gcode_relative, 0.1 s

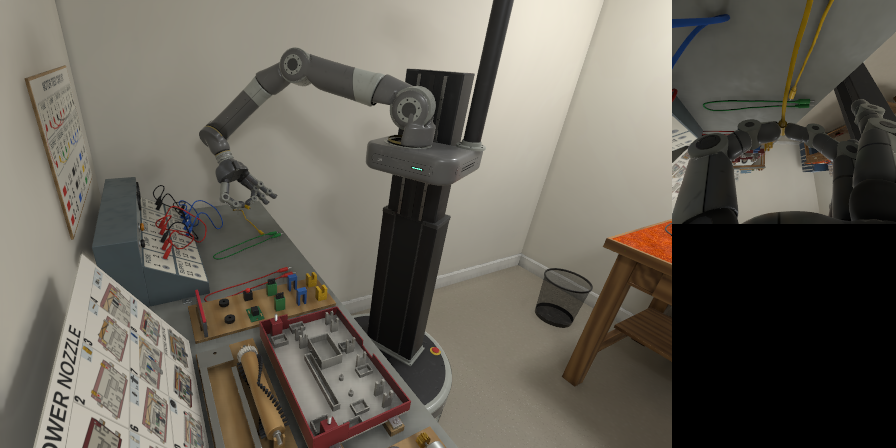R 323 -471 104, 1 59 -80, -99 13 8, 4, tips 0 -16 158, 30 96 176, 0 11 160, -30 104 173. Base. Camera 1078 495 609, -73 -54 -43, -62 79 6

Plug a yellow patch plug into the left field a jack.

G91 G1 X0.9 Y0.5 Z9.9 A-3.6 B-1.5 C-0.2 S0.0
M100 (thumb) 0.0 1.5 -1.0
M100 (index) 0.0 -1.0 0.3
M100 (middle) 0.0 -2.0 -1.5
